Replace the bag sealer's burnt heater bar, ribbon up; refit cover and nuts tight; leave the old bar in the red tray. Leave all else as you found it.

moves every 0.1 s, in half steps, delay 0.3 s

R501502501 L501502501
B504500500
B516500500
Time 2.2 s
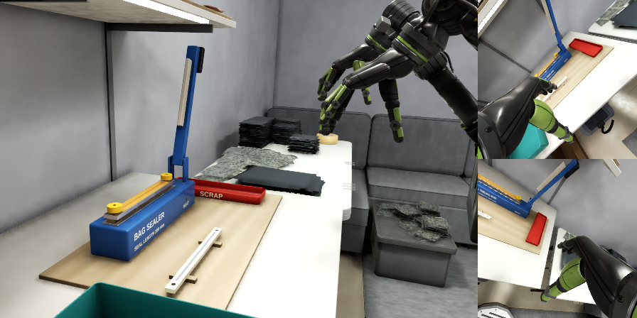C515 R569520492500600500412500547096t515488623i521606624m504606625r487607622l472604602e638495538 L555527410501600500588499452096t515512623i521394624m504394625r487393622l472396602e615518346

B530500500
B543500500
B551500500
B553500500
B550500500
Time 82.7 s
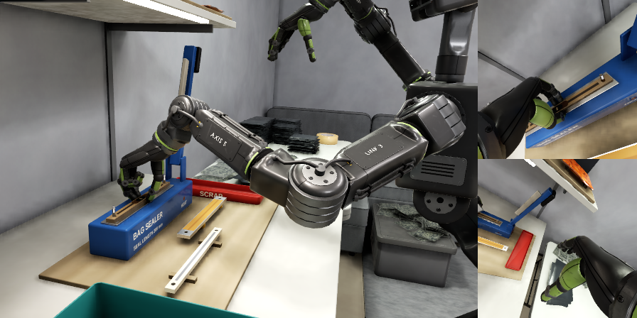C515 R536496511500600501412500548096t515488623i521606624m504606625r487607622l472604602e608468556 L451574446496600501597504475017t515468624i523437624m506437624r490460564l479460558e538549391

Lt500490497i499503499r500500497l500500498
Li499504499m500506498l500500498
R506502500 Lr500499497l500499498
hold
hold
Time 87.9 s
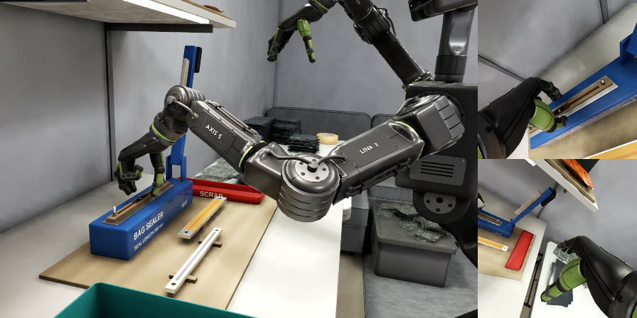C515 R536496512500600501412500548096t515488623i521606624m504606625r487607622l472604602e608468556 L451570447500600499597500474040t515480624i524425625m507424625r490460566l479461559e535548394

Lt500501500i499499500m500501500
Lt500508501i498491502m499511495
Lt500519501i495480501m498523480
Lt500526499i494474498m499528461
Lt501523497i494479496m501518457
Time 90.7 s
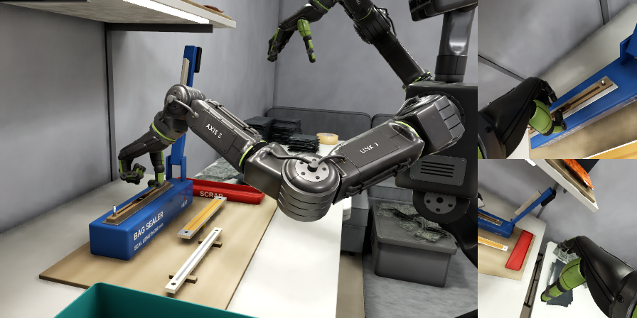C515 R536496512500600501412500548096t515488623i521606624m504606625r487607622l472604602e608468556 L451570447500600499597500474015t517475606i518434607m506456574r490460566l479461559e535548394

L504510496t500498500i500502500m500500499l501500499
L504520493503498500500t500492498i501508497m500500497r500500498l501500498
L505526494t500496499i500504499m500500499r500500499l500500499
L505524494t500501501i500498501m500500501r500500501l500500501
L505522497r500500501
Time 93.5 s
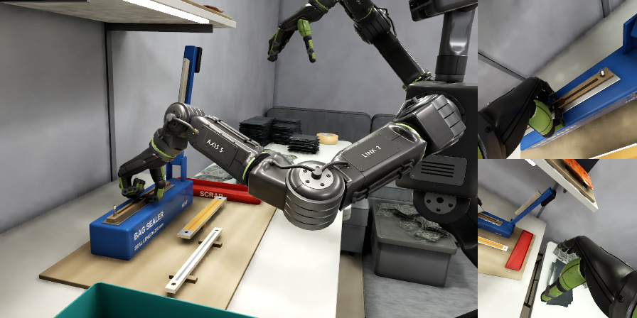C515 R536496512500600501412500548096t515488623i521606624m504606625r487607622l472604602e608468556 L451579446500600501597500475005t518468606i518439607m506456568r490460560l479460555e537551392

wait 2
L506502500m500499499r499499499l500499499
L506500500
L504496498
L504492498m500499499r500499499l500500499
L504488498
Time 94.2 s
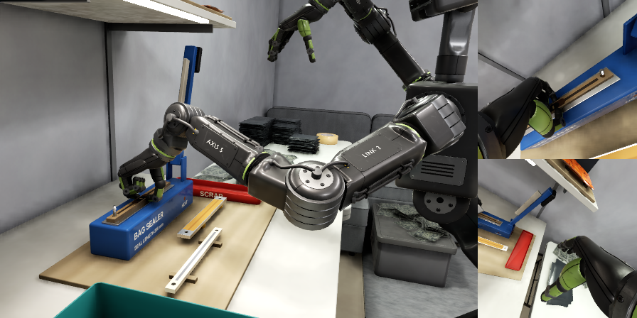C515 R536496512500600501412500548096t515488623i521606624m504606625r487607622l472604602e608468556 L451579446500600501597500475006t518468606i518439607m506456563r490459557l478459552e537551392

L506486500
L506488500
L504492498
L505496497
hold
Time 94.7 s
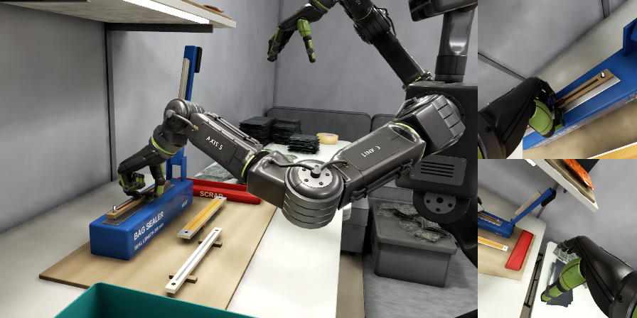C515 R536496512500600501412500548096t515488623i521606624m504606625r487607622l472604602e608468556 L451576446500600500597500475006t518468606i518439607m506455562r490458556l478458551e537550393

L504500498
hold
hold
L506496500
L506490500
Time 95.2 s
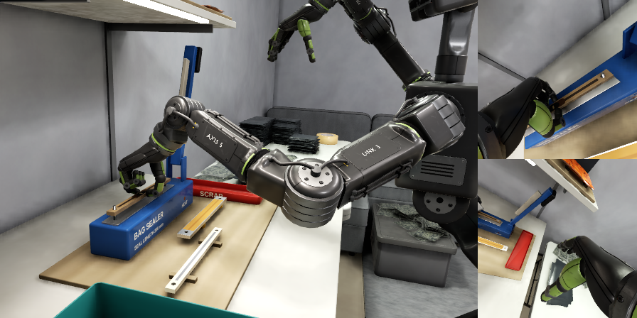C515 R536496512500600501412500548096t515488623i521606624m504606625r487607622l472604602e608468556 L451575446500600500597500475006t518468606i518439607m506455562r490458556l478459551e537550393

L504484498
L504482498
L504482498
L506482500
L506484500
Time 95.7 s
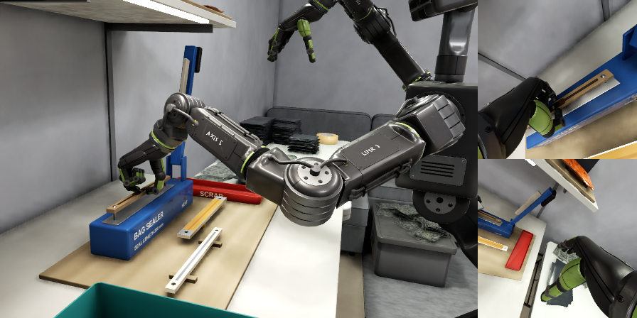C515 R536496512500600501412500548096t515488623i521606624m504606625r487607622l472604602e608468556 L451573446500600500597500475006t518468606i518439607m506455562r490458556l478459551e536549393

L504486498
L504490498
L506494500
hold
hold
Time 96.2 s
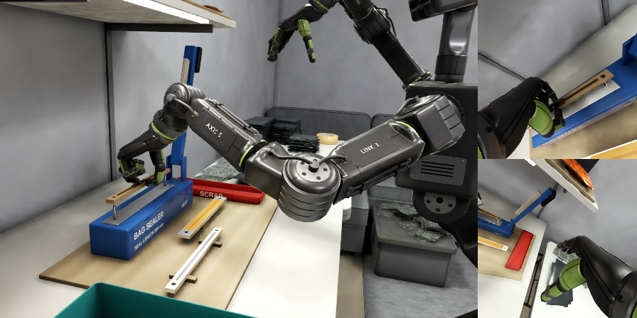C515 R536496512500600501412500548096t515488623i521606624m504606625r487607622l472604602e608468556 L451569446500600500597500475006t518468606i518439607m506455562r490458556l478459551e535547394

hold
L518500500500498500500
L537500503500496500500
L560500510500492500500
L579500519500488500500
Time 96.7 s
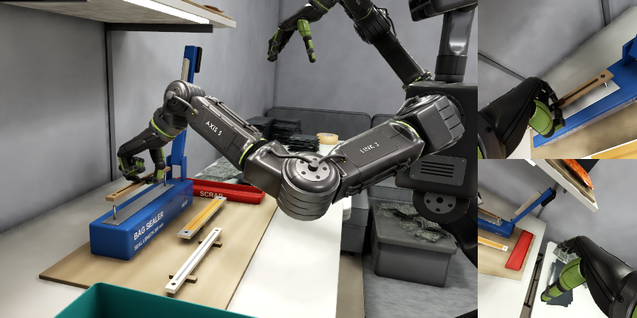C515 R536496512500600501412500548096t515488623i521606624m504606625r487607622l472604602e608468556 L452568446500600500597500475006t518468606i518439607m506455562r490458556l478459551e535547394

L585502530500484500500
L581504542500482500500e489516525
L574508555500480500500e476520545
L565510565501478499500
L556510573501476499500
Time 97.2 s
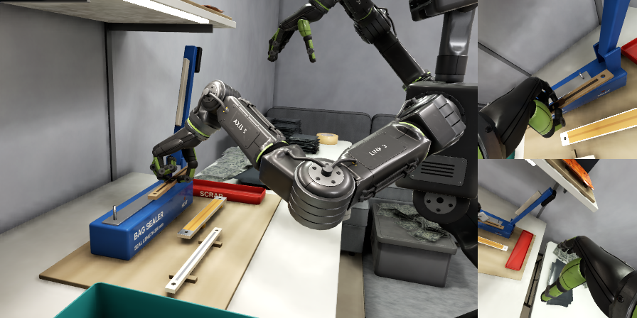C515 R536496512500600501412500548096t515488623i521606624m504606625r487607622l472604602e608468556 L472569453500600500599500487006t518468606i518439607m506455562r490458556l478459551e540548388

L549510578500476500500
L548512582500478500500
L548512582501478499500
L546512581501476499500e469498601
L540514581499476499500e466462587
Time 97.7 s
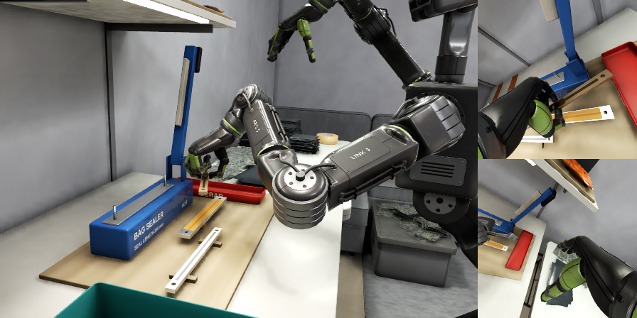C515 R536496512500600501412500548096t515488623i521606624m504606625r487607622l472604602e608468556 L486572473499600500600501509006t518468606i518439607m506455562r490458556l478459551e532556406

L529520582500476500500e467448586
L518528582501474499500e475452592
L505538582501472499500e485466602
L493542577501472499500e494470601
L491548564501478499500e500476588
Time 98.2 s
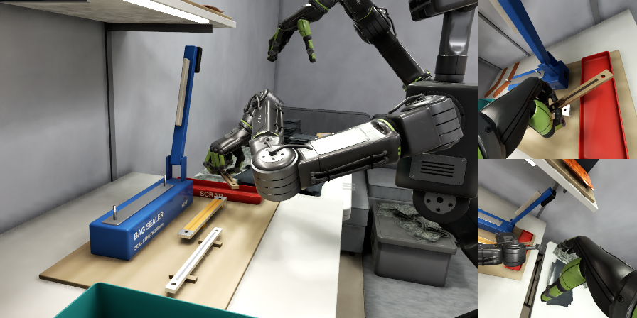C515 R536496512500600501412500548096t515488623i521606624m504606625r487607622l472604602e608468556 L494577496500600499595500532006t518468606i518439607m506455562r490458556l478459551e525548428

L492548546501484501500e506492572
L499540523501490501500e509508548
L503526505
L506514500
hold
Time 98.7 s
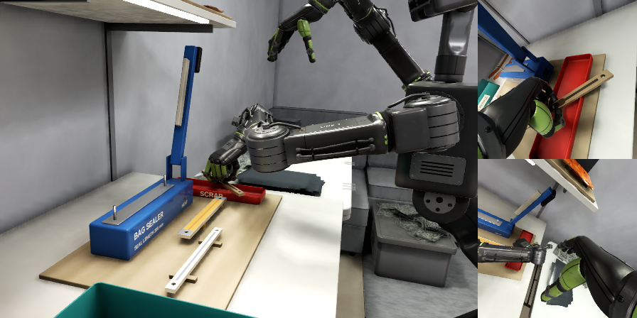C515 R536496512500600501412500548096t515488623i521606624m504606625r487607622l472604602e608468556 L492589511500600500587500549006t518468606i518439607m506455562r490458556l478459551e524543444

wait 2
Lt500499499i501503499
L504502498t500500501i500501500
Lt500502500i500498500
L506500500t500505500i499496500
L506494500t499511500i499489500m500501503r500501502l500501501
L506486500t498514502i498486500m500501506r500503503l501503503
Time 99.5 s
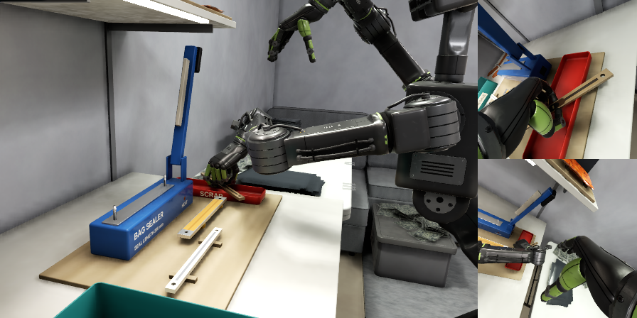C515 R536496512500600501412500548096t515488623i521606624m504606625r487607622l472604602e608468556 L491590511499600500587500549007t518469606i518438607m506455562r490458556l478459551e525544444

L506472500t498510501r500501506l501502505
L504460501m500500506r500500504e499474523
L504456501t500501499m500500505r500501503e496456523
L504460501m500501505r500500502l500499503e497458521
L504476501r500500502e501480520
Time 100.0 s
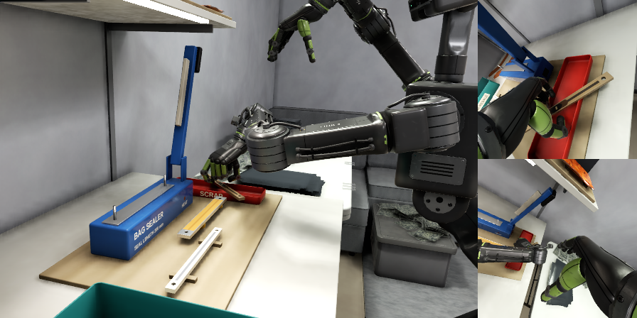C515 R536496512500600501412500548096t515488623i521606624m504606625r487607622l472604602e608468556 L492584511500600500587500549029t516483607i516423607m506456569r490460562l479461555e524541445

Lr500500502l500500502e503494521
L504500498r500500502
Ll501500501
Lr500499501l501500501
hold
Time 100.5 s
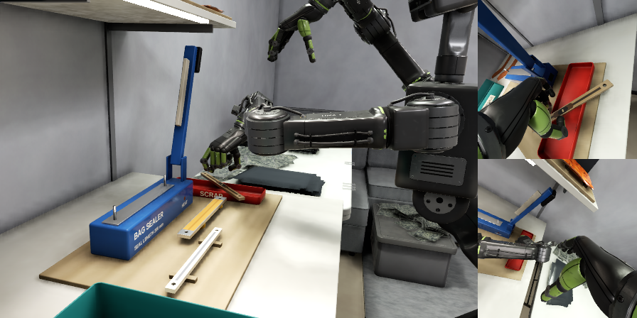C515 R536496512500600501412500547096t515488623i521606624m504606625r487607622l472604602e608468556 L491579511500600500587500549029t516483607i516423607m506457574r490460565l478461559e523534445

Lt500501501i500499502m500500501
Lt501505508i500493510m499499512
Lt503513515i502483516m499486534
Lt499522515i504477513m499456547
Lt500522508i507482506m501443536
Lt498514501i504494501m501454515
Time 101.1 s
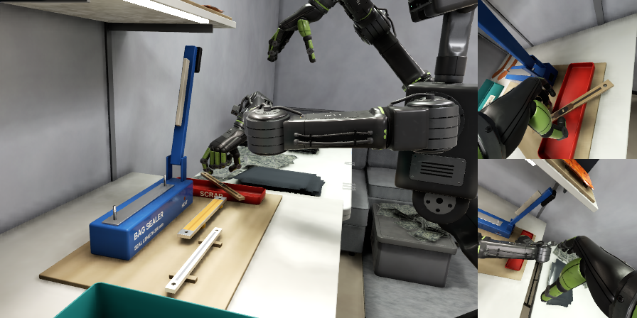C515 R536496512500600501412500548096t515488623i521606624m504606625r487607622l472604602e608468556 L491579511500600500587500549040t517489616i516413619m505455590r490460566l479461559e523534444

Lt499506499i504497500m501476501
hold
hold
hold
L504502501t499496501i500508501m500505500
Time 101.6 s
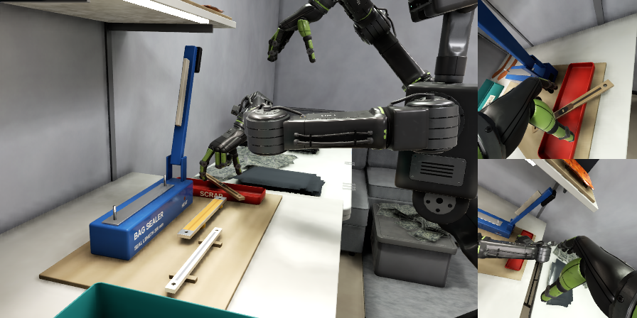C515 R536496512500600501412500548096t515488623i521606624m504606625r487607622l472604602e608468556 L491579511500600500587500549096t516512623i524394624m506394625r490460566l479461559e523534444

Le504498520
L506504500t500493501i500507501m500505500
Lt500494500i500506500m500505500e503492521
L506506500t500495500m500505500
L504504498499500501500t500496500i500504500m500505500
L504506498t500494500i500505500m500505500
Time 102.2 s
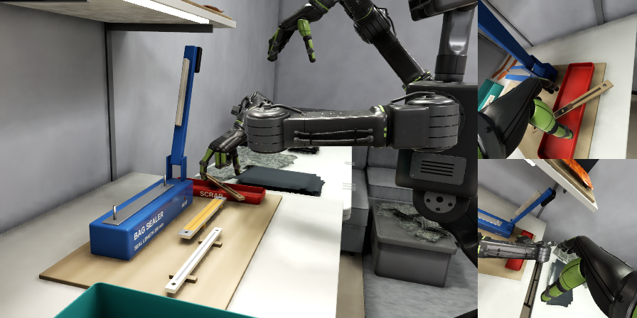C515 R536496512500600501412500548096t515488623i521606624m504606625r487607622l472604602e608467556 L491579511500600500587500549087t515504624i524404626m506400625r490460566l479461559e523532444

Li500505500m500505500
L506504500t500495500i500505500m500505500
L506506500t500495500i500505500m500505500
Lt500495500i500505500m500505500
L504504501t500495500i500505500m500505500
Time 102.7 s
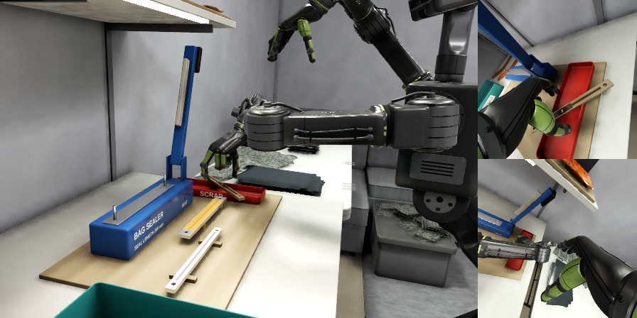C515 R536496512500600501412500548096t515488623i521606624m504606625r487607622l472604602e608467556 L491580511499600499587501549071t515497624i524412625m506409625r490460566l479461559e523532445

L504506501t500495500i500505500m500505500
L506506500t500495500i500505500m501505500
L504504498t500495500i500505500m501505500
L504504498t500496500i500505500m500505500
L506506500t500496500i500505500m500505500
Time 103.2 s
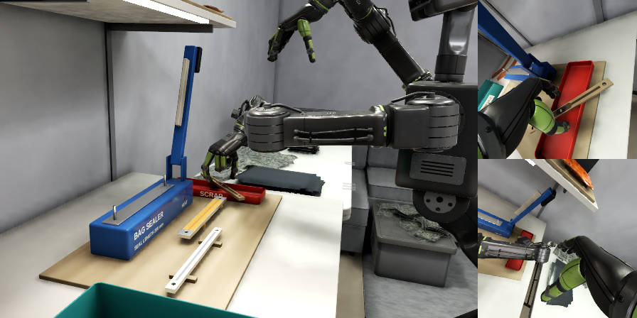C515 R536496512500600501412500548096t515488623i521606624m504606625r487607622l472604602e608467556 L491581511499600499587501549056t515489624i524420625m506417625r490460566l479461559e523533445

L506506500t500496500i500505500m500505500
L506506500t500496500i500505500m500505500
L503506500t500496500i500505500m500505500
L503506500t500496500i500505500m500505500
L506508500t500496500i500505500m500505500
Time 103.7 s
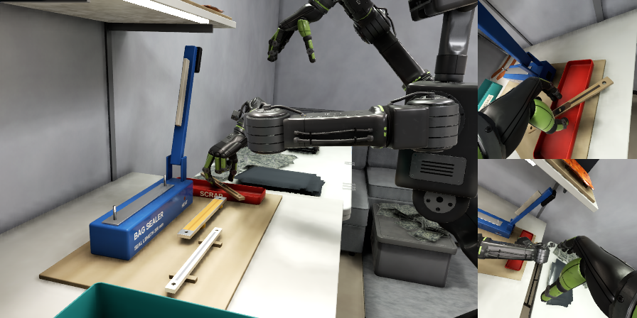C515 R536496512500600501412500548096t515488623i521606624m504606625r487607622l472604602e608467556 L491583511499600499587501549042t515483624i524428625m506425625r490460566l479461559e523534445

L506510500t500496500i500505500m500505500
L506510500t500496500i500505500m500505500
L506510500t500495500i500505500m500505500
L506510500t500495500i500505500m500505500
L506508500t500495500i500506500m500505500
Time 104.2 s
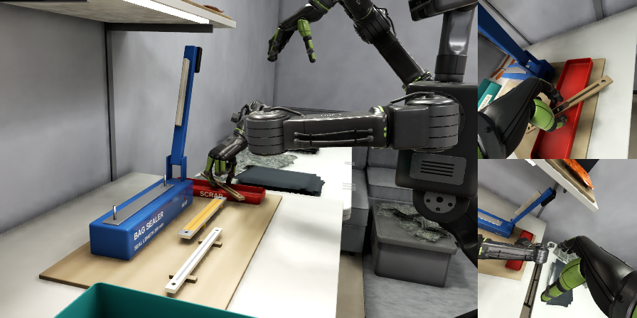C515 R536496512500600501412500548096t515488623i521606624m504606625r487607622l472604602e608467556 L491585511499600499587501549028t515477624i524436625m506433625r490460566l479461559e523535445

L506506500t500495500i500506500m500505500
Lt500495500i500506500m500505500
Lt499500500i500501499m500505500
Lm500505500
Lt500493498i499506498m500502499
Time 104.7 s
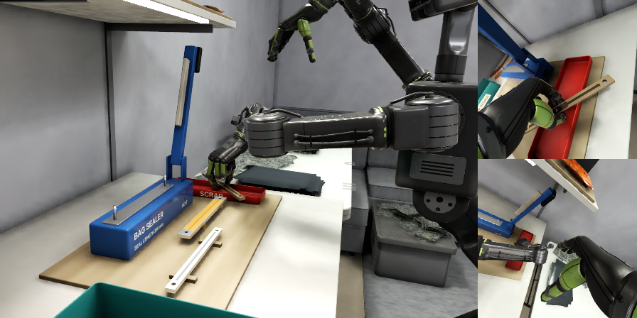C515 R536496512500600501412500548096t515488623i521606624m504606625r487607622l472604602e608467556 L491586511499600499587501549015t515472625i524442626m506440625r490460566l479461559e523536445

Lt501484496i498509498m499503497r500500498l500500498
Lt502478494i498511497m499506496r500500497
L504500498t502478493i498511496m499508496r500500497l500500497
L504496498i497512496r500500497
L504492498r500500497l501499498
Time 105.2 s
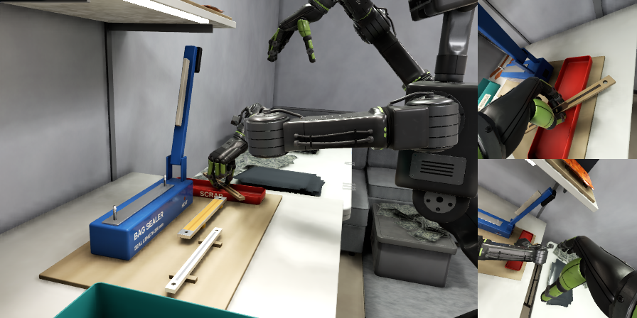C515 R536496512500600501412500548096t515488623i521606624m504606625r487607622l472604602e608467556 L491586511499600499587501549013t515471625i524443626m506442625r490460564l479460558e523536445

L504488501r500500497l501499498
L504486501
L506484500t503480494i498513495r500499497l500500498
L506488500
L504492498r500499498l500500498
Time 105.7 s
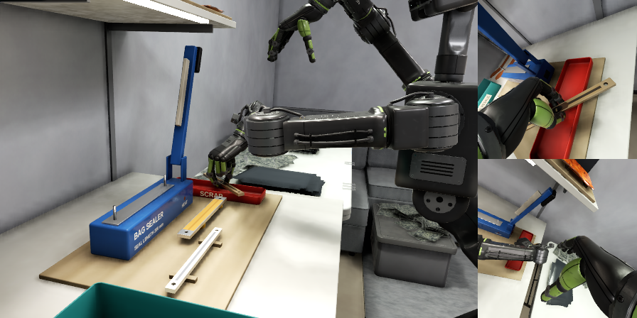C515 R536496512500600501412500548096t515488623i521606624m504606625r487607622l472604602e608467556 L491584511499600499587501549013t514470624i523443627m506442625r490460560l479459555e523535445

L504496498
Lr499499498l500499498
hold
hold
L504500501500494500500e504494525
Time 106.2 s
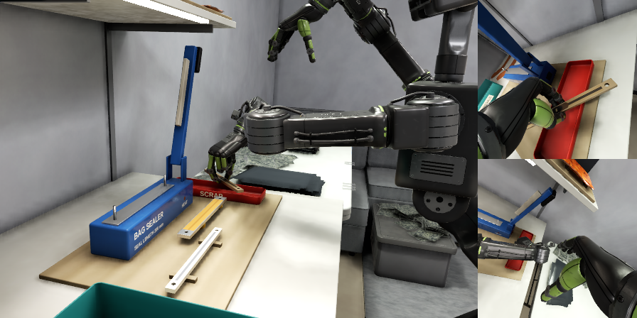C515 R536496512500600501412500548096t515488623i521606624m504606625r487607622l472604602e608467556 L491582511499600499587501549013t514471625i524444626m506442625r490458556l478459552e523534445

L503500500500486503500e505488534
L503500500500478503500e507488541
L501502499500470500500e509488550
L500502497501464501500e510484555
L500502497500464503500e513482554
Re480516504 L501502496500464503500e515482559
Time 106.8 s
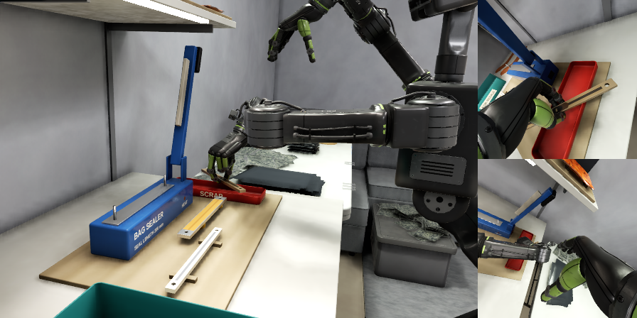C515 R536496512500600501412500548096t515488623i521606624m504606625r487607622l472604602e608468556 L491582511498600499580502560013t514471625i524444626m506442625r490458556l478458551e523530449

L501502496501462501500t504479493r500499500e518484558
L503502497501462501500e519496560
L503502497500464503500
L501504496499466501500
L501510496500468500500
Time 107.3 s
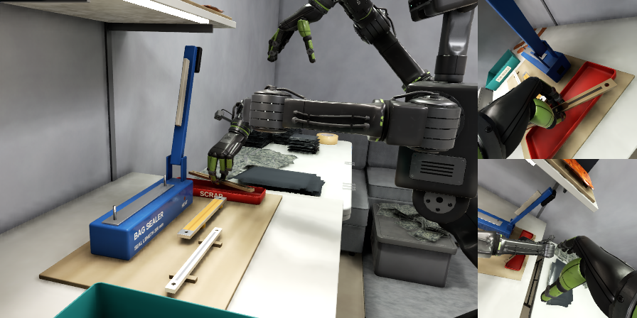C515 R536496512500600501412500548096t515488623i521606624m504606625r487607622l472604602e608468556 L489582510496600499554503584013t514471625i524444626m506442625r490458556l478458551e525523457

L504526496501478501500
L507540495500490500500
L507538495500496500500
L507528495e517522541
L505514497
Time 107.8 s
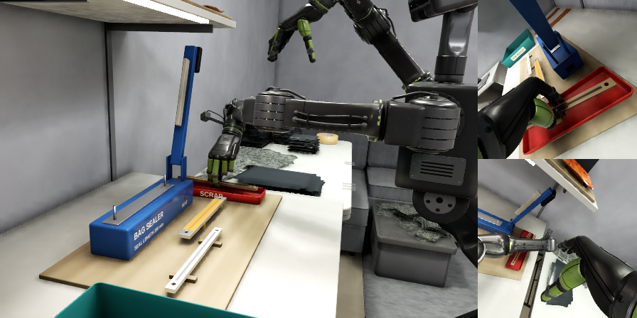C515 R536496512500600501412500548096t515488623i521606624m504606625r487607622l472604602e608468556 L488586510494600498530504595013t515470625i524444626m506442625r490457556l478458551e527528462

hold
hold
hold
L507506495t502490498i498507498m500504499
L507504495t501500500i500501500m500501500
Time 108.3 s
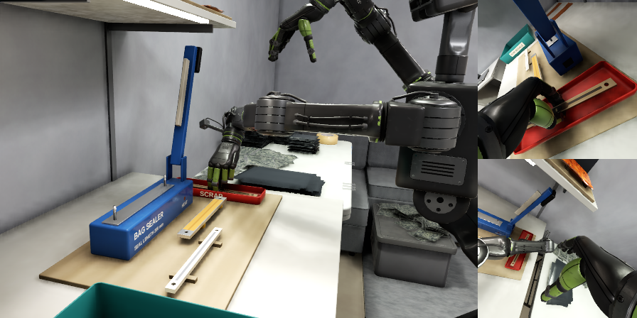C515 R536496512500600501412500548096t515488623i521606624m504606625r487607622l472604602e608468556 L488590510494600498528503596012t514470624i524443626m506442625r490457556l478458551e528528463

Lt500502500i500498500m500498500
Lt500504500i500496500m500496500
Lt500509500i501485499m500488500r500501502l500501501
L507502495500502500500t500517499i499477497m500479499r500503503l501503503
L505498494500506500500t500518499i499483498m500477499r500502506l501502505
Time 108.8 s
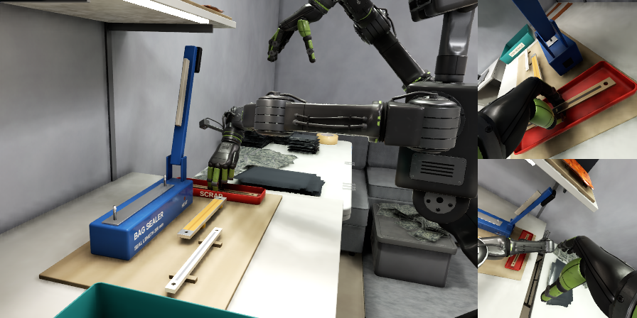C515 R536496512500600501412500548096t515488623i521606624m504606625r487607622l472604602e608468556 L488590510494600498529503596016t515472624i524442627m506441625r490457556l478458551e528528463

L505494494500512500500t500517499i499494499m501478500r500501504l500501503
L505488494499524499500t500518500i500499501m501478502l500500502
L505482494500534497500t500518501i500502501m501478503r500500502l500500502
L504480498500538497500t500503501i500500501m500495502r500500504l501500504
L504476496500538500500t500492500i500503499m500504501r500500502l501500502
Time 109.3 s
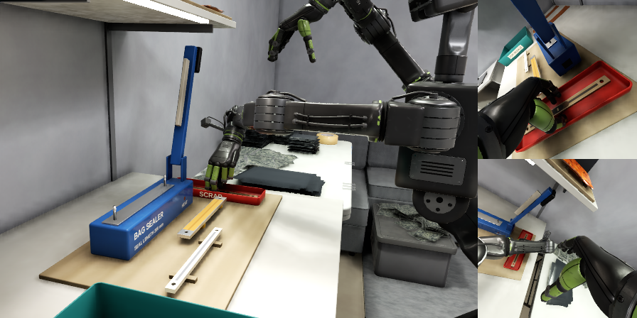C515 R536496512500600501412500548096t515488623i521606624m504606625r487607622l472604602e608468556 L488588510494600498535504594042t516481623i524422625m506426622r490460562l478461556e527526461

L504478471500538500500t501484498i499507499m500508500r500499498l501499498
L503484439499538499500t501482497i499508499m500511499r500500497e486484437
L502494413499538499500t500505501i500498501m500499501r500500502l500500502e487488412
L499498398500538497500r500500502l500500502e493494393
L500502391500538497500t499512502r500500502l500500502e503500385
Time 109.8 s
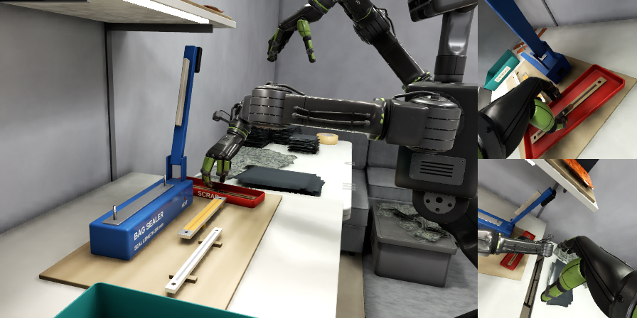C515 R536496512500600500412500548096t515488623i521606624m504606625r487607622l472604602e608467556 L488583506495600499565504576032t516474623i523428625m506427624r490459563l479461557e523520445

L502500392499538499500r500500502l500500501e513502389
L502500395499538499500e523506392
L502500395499536499500e534508392
L502500392499536499500
L502500392499538499500
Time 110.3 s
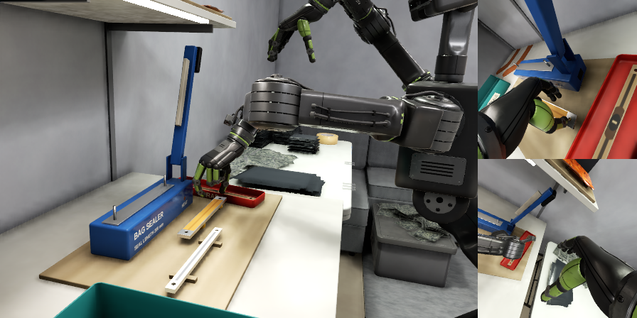C515 R536496511500600501412500548096t515488623i521606624m504606625r487607622l472604602e608468556 L487582477497600500588503547043t515482624i523424626m506424625r490460566l479461559e526517408

L500500391497538500500
L500500391497536500500
L502500392499536499500
L502500392499538499500
L502500392499538499500
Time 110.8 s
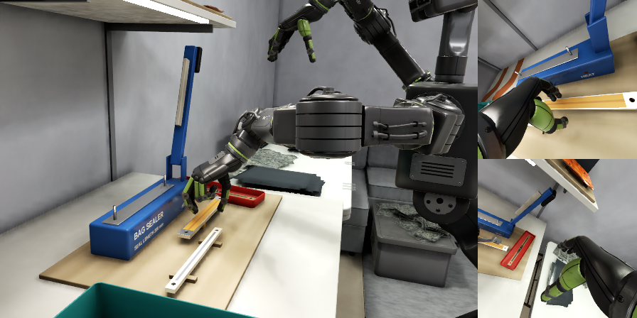C515 R536496511500600501412500547096t515488623i521606624m504606625r487607622l472604602e608468556 L486582448498600500599502513044t515483624i523424626m506424625r490460566l478461559e547524375

L501500399499534499500
L501500426500526500500
L503500454499516501500
L504500477497508500500
L504500493499504499500
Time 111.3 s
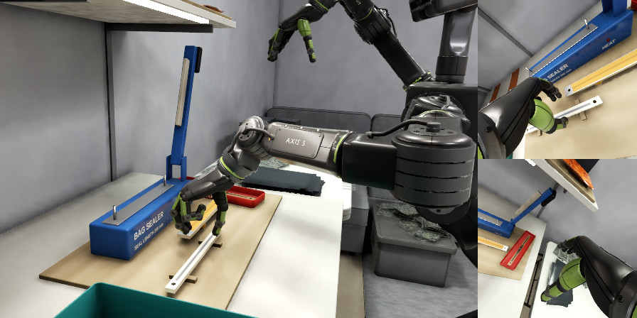C515 R536496512500600501412500547096t515488623i521606624m504606625r487607622l472604602e608468556 L486582420500600501598500480044t515483624i523424626m506424625r490460566l478461559e571531360

L503500497
L504500498
hold
hold
hold
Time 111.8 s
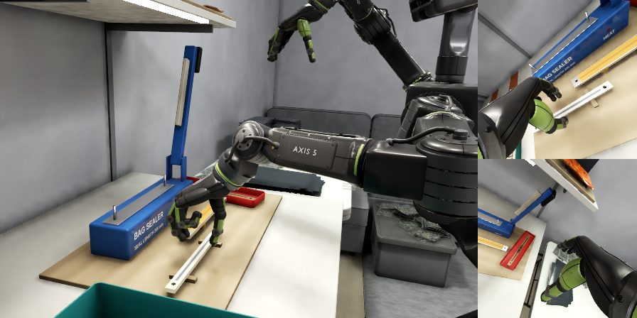C515 R536496512500600501412500548096t515488623i521606624m504606625r487607622l472604602e608468556 L485582416500600500596500474044t515483624i523424626m506424625r490460566l479461559e573531359

L503510500t500494500i500506500m500504500
L504520498
L503528497t500495500i500506500m500504500
L501530499t500496500i500506500m500504501
L503526500t500496500i500506500m500504501
L506522500t500496500i500506500m500505500
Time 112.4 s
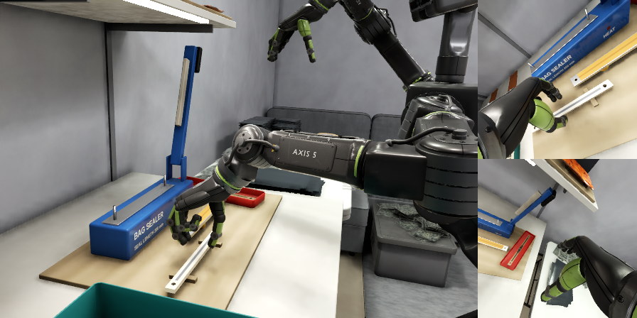C515 R536496512500600501412500548096t515488623i521606624m504606625r487607622l472604602e608468556 L485585416500600500596500474034t515478624i523429626m506427625r490460566l479461559e573531359

L506514500t500496500i500506500m500506500
L503508500t500496500i500506500m500506500
Lt500496500i500506500m500506500
Lt500496500i500507500m500506500
Lt500501500i500501500m500506500
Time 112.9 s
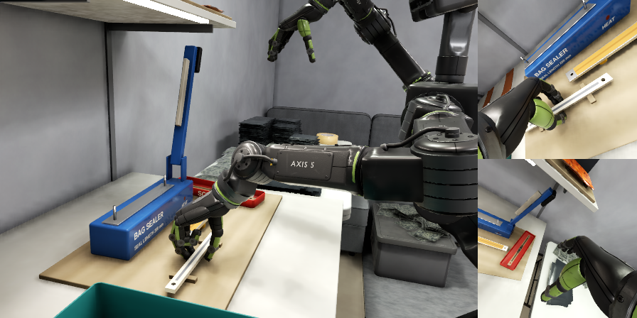C515 R536496512500600501412500548096t515488623i521606624m504606625r487607622l472604602e608468556 L485591415500600500596500474021t515472624i523438626m506435626r490460566l479461559e572531359

Li500501499m500506500
Lt500494499i499506498m500502499
Lt501484496i499510497m500504497r500500498l500500498
L506498500t502476493i498512497m499507496r500500497l501500497
L506494500t502475491i497513495m499509495r500500497
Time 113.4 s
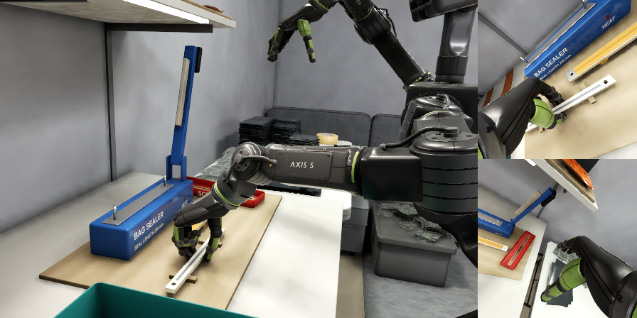C515 R536496512500600501412500548096t515488623i521606624m504606625r487607622l472604602e608468556 L485591416500600500596500474016t515473625i524442626m506442626r490460566l479461559e572531359

L503488500t503476492i497514495m499510495r500500497l501499497
L503482500r500500497
L503478500r500500497l500500498
L506478500r500500497l500500498
L506486500
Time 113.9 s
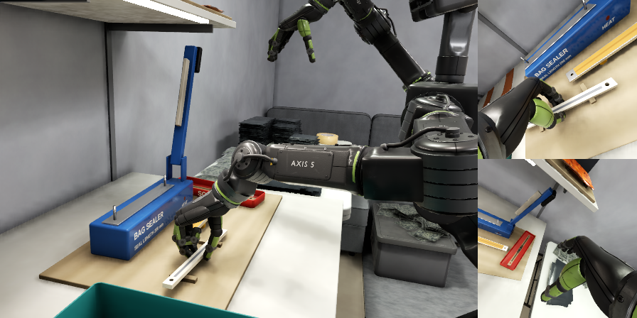C515 R536496512500600501412500548096t515488623i521606624m504606625r487607622l472604602e608468556 L485589416500600500596500474012t514470625i525444626m506442625r490460562l479460556e573531359

L503494500t504476492r500499497l500499498
hold
L503498500
Lr499499499l500499499
hold
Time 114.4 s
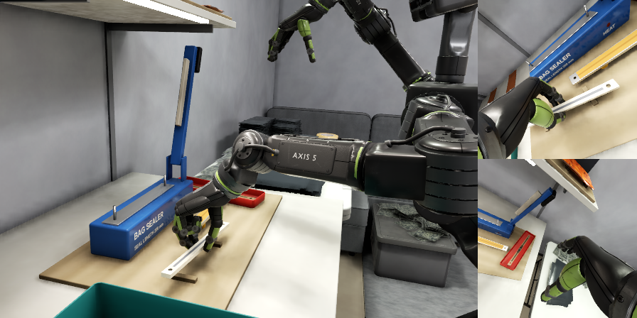C515 R536496512500600501412500548096t515488623i521606624m504606625r487607622l472604602e608468556 L485586416500600500596500474012t514471625i525444626m506442625r490459558l479459552e573531359

hold
L503486500t505476492i496514494m500509496r500499499
L501466501
L496440507
L485420516503498500500
L467420532503496500500
